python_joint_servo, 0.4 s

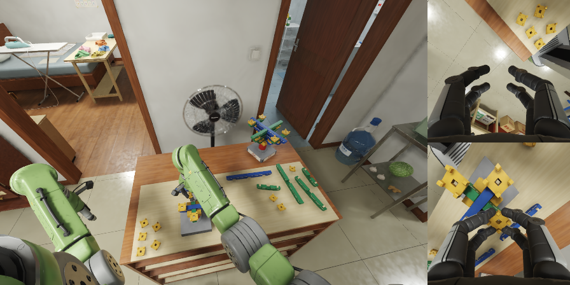R joints -39 19 37 47 132 132 112, 482 132 985, -2 0 -100, 52 85 -1, 8, tips 19 -12 146, 18 12 146, -18 12 146, -18 -13 146. L joints 51 -24 81 57 63 -151 69, 328 499 1045, 0 0 -100, -55 -84 0, 31, tips 18 24 146, 18 -23 146, -18 -24 147, -18 24 146. Torso joints 833. Base. Head 5 45. Camera 115 9 1683, 71 6 -70, 8 -100 0
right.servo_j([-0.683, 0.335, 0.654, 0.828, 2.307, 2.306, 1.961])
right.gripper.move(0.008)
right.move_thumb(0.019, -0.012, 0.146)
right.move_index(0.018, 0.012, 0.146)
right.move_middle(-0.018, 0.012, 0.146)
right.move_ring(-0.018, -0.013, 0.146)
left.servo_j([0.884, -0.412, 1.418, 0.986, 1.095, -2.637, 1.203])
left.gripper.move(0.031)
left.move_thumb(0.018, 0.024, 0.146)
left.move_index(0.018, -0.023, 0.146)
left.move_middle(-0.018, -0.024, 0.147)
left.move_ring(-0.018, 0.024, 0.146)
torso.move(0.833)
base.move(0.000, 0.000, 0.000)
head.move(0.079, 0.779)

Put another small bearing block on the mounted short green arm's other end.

right.servo_j([-0.682, 0.336, 0.637, 0.834, 2.321, 2.284, 1.975])
right.gripper.move(0.000)
right.move_thumb(0.019, -0.006, 0.144)
right.move_index(0.019, 0.003, 0.142)
right.move_middle(-0.017, 0.005, 0.143)
right.move_ring(-0.017, -0.005, 0.142)
left.gripper.move(0.032)
left.move_thumb(0.018, 0.024, 0.147)
left.move_ring(-0.018, 0.023, 0.146)
